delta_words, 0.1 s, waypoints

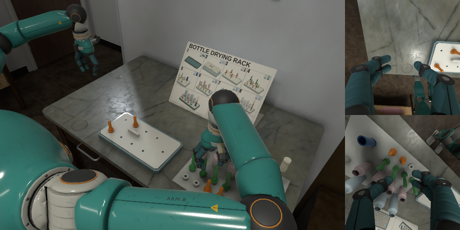R 129 604 470, -1 100 1, -100 -1 -9, 40, tips 0 -29 145, 12 28 147, -12 27 146. L -350 545 915, -1 100 1, 81 1 -59, 49, tips 0 33 145, 12 -33 146, -12 -33 147. Base. Camera 1508, 1 66 75, 100 -1 0

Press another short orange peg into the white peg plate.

R right 18 up 1 near 19 ccw 5t500500500i500500500m500500500 L right 1 ccw 1 open 1t500500500i500500500m500500500 B500500500
